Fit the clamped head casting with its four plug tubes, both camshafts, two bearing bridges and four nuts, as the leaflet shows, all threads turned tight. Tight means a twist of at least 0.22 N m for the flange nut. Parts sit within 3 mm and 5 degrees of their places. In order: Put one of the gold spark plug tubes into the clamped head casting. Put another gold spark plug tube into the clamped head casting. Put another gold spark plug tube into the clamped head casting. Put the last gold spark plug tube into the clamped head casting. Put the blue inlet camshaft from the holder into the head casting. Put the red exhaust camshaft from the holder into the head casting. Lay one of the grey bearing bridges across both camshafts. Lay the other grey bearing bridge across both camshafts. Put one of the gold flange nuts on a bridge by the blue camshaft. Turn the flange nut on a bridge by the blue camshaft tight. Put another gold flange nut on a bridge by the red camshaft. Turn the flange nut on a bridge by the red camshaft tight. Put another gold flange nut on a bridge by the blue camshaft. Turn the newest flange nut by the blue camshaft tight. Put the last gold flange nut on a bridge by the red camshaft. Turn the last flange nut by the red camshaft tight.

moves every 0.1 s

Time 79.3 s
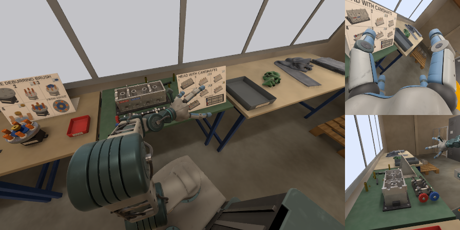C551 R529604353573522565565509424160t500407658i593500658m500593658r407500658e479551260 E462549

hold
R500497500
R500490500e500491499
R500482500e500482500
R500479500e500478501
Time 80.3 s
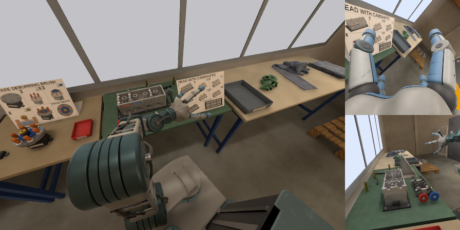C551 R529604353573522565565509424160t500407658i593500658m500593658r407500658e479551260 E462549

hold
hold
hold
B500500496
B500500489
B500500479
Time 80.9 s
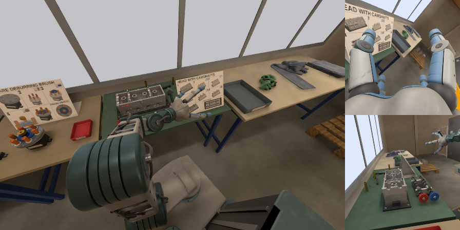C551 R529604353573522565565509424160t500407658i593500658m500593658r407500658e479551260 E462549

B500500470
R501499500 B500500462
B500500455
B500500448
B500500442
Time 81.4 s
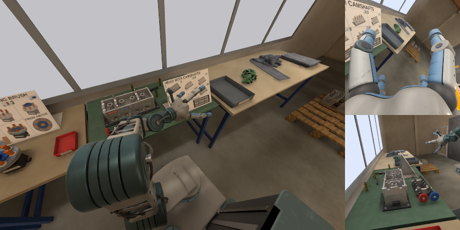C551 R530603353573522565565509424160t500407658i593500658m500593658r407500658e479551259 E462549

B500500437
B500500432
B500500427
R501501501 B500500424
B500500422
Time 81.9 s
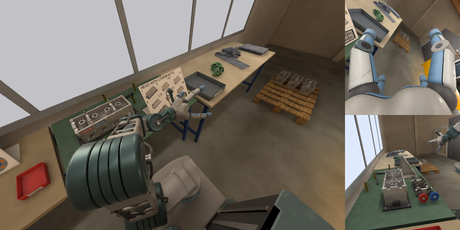C551 R530603353573522565565509424160t500407658i593500658m500593658r407500658e479551261 E462549

R501500500 B500500421
B500500420
B500500421
B500500422
B500500425
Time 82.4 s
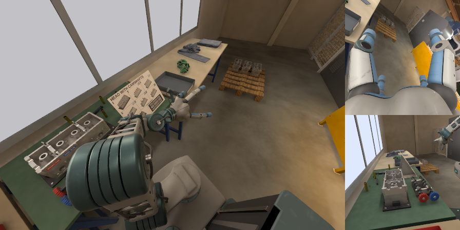C551 R530604353573522565565509424160t500407658i593500658m500593658r407500658e479551259 E462549

B500500429
B500500433
B500500438
R499500500 B500500445
B500500452
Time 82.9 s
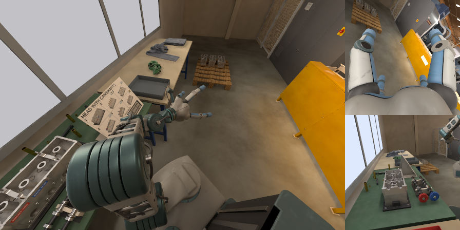C551 R530604353573522565565509424160t500407658i593500658m500593658r407500658e479551259 E462549

B500500459
B500500466
B500500474
B500500483
R499500500 B500500492
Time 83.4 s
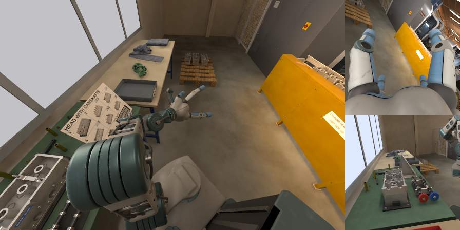C551 R530604353573522565565509424160t500407658i593500658m500593658r407500658e479551259 E462549

B504500498
B513500501
B525500501
B536500501
B546500500
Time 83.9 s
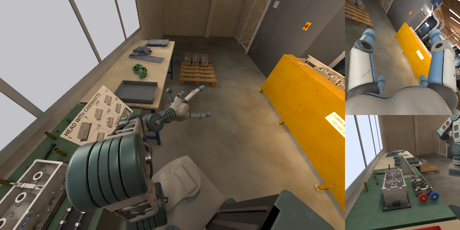C551 R529604354573522565565510424160t500407658i593500658m500593658r407500658e479551260 E462549

R500500501 B554500500
B559500500
B561500500
B561500500
B558500500
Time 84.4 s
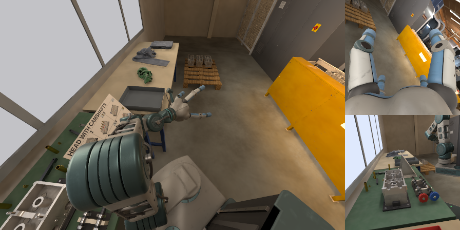C551 R529604354573522565565509424160t500407658i593500658m500593658r407500658e479551260 E462549

B552500500
B544500500
B534500500
B523500500
B511500501
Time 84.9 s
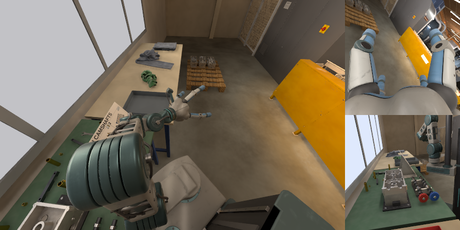C551 R530604353573522565565509424160t500407658i593500658m500593658r407500658e479551260 E462549

B502500505
B499500513
B499500525
B500500536
B500500546
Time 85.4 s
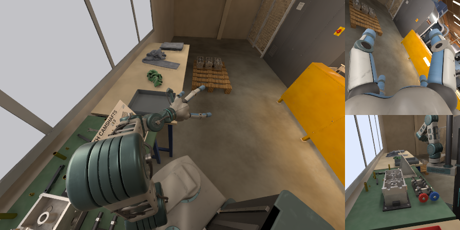C551 R530604353573522565565509424160t500407658i593500658m500593658r407500658e479551260 E462549

R499500500 B500500555
B500500562
B500500567
B500500571
B500500575
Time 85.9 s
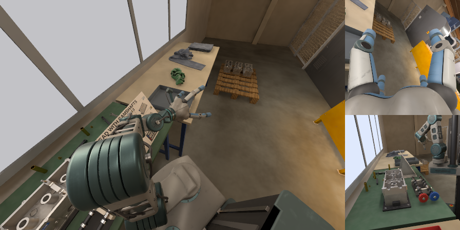C551 R529604354573522565565509424160t500407658i593500658m500593658r407500658e479551260 E462549

B500500577
B500500576
R500500500 B500500574
B500500570
B500500565
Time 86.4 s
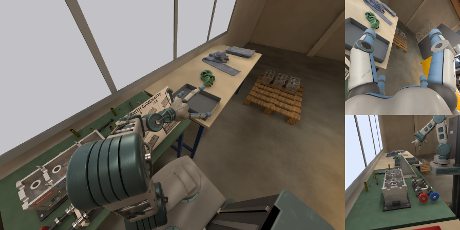C551 R529604354573522565565509424160t500407658i593500658m500593658r407500658e479551260 E462549

B500500559
B500500551
B500500541
R501500500 B500500531
B500500521
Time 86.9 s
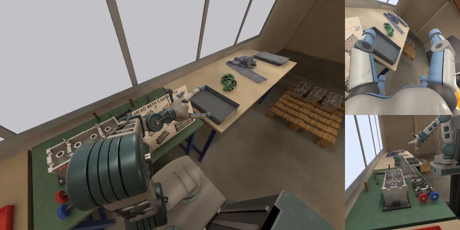C551 R529604353573522565565509424160t500407658i593500658m500593658r407500658e479551260 E462549

B500500510
B506500502
B520500499
B534500498
B541500499
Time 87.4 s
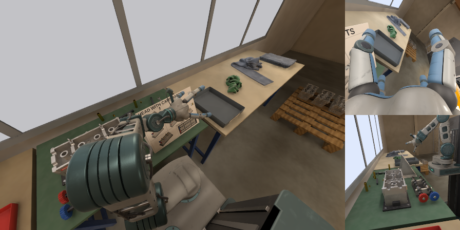C551 R529604353573522565565510424160t500407658i593500658m500593658r407500658e479551260 E462549

R500500501 B540500499
B530500500
B514500500
hold
hold
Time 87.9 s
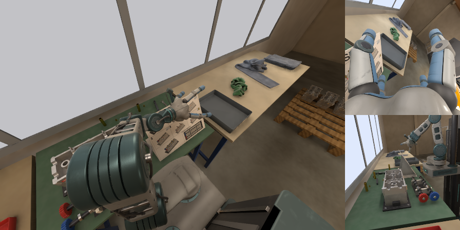C551 R529604354573522565564509424160t500407658i593500658m500593658r407500658e479551260 E462549

hold
hold
hold
E501500
E517500
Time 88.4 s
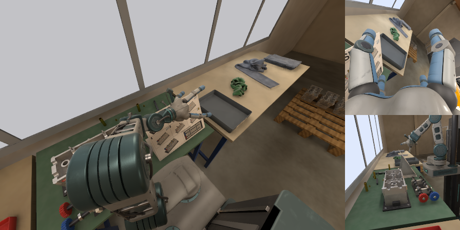C551 R530604353573522565565509424160t500407658i593500658m500593658r407500658e479551260 E462549

E546499
E577499
E598499
E600499
E581499
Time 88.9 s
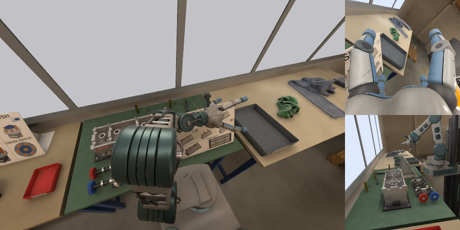C550 R576604333592522532531509405160t500407658i593500658m500593658r407500658e494551266 E485549

hold
hold
hold
hold
hold
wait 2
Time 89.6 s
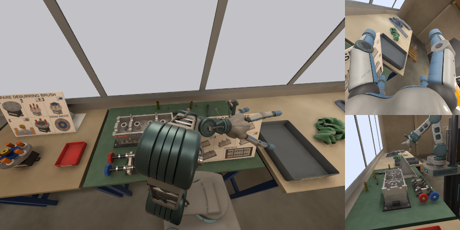C550 R593604319596522516514509402160t500407658i593500658m500593658r407500658e501551266 E494549

R500494503494498501500t500508500i492500500m500492500r508500500
R501489507486496503500t500512500i488500500m500488500r512500500
R503488512479493505500t500511500i489500500m500489500r511500500
R504490518474491506500t500511499i490500499m500490499r510500499
R504491522471489506500t500511500i489500500m500489500r511500500
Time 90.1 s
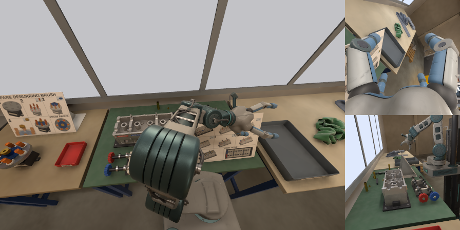C550 R594600324593533517524482405141t500420658i581500658m500581658r419500658e500550264 E494549

R504494524471487506500t500511500i489500500m500489500r511500500
R504497525472485506500t500512500i489500500m500488500r512500500
R504499525473484506500t500511500i489500500m500489500r511500500
R505500525474484506500t500511500i489500500m500489500r511500500
R505502526474483506500t500512500i489500500m500489500r511500500
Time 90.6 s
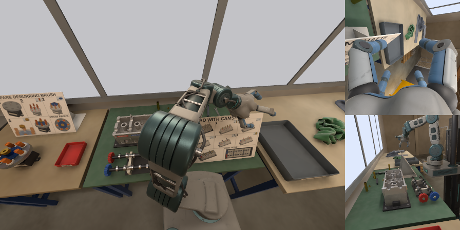C550 R596598338583552518550442436107t500438658i565500658m500565658r435500658e502550273 E494549

R505504527475481506500t500512500i489500500m500489500r511500500
R505505526476480505500t500512500i489500500m500489500r511500500
R506506525477479505500t500512500i488500500m500488500r512500500
R506508526477478506500t500512500i488500500m500488500r512500500
R507510527478478506500t500513500i488500500m500488500r513500500
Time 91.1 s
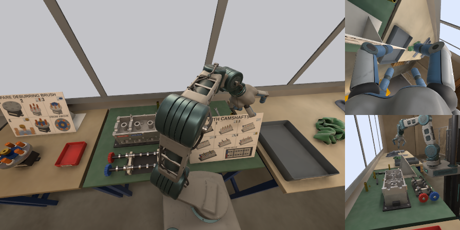C550 R598602352570569519571430490073t500456658i549500658m500548658r452500658e508552287 E494549

R507511527480477505500t500513500i487500500m500487500r513500500
R507513527481475505500t500506500i487500500m500487500r513500500
R506516526481475505500i492500500m500492500r504500500
R507519527482474505500t500509497i488500496m500488496r512500496
R508522528484473506500t500503500i496500500m500496500r504500500e525510527
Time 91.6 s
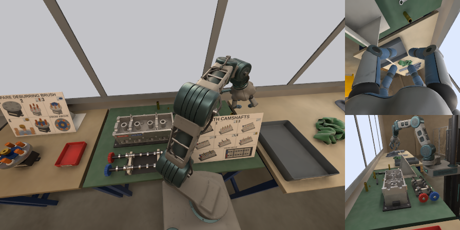C550 R601610367554582519568444548045t500468657i533500657m500533657r466500657e518555302 E494549

R508525527485473506500t500509497i486500495m500487495r515500495e525513526
R508529526486473505500t500497501i501500501m500501501r499500501
R509535527487472505500i502500501r498500501
R510541526489472505500
R510545523492475505500
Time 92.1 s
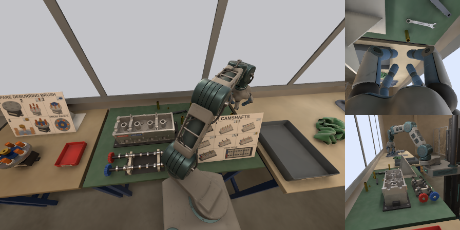C550 R605628381536592519536468588040t500470657i529500657m500529657r471500657e533562317 E494549

R508546519494479504500
R507543514496484503500
R506538510498489502500
R504529506499493501500
R503522504499496500500
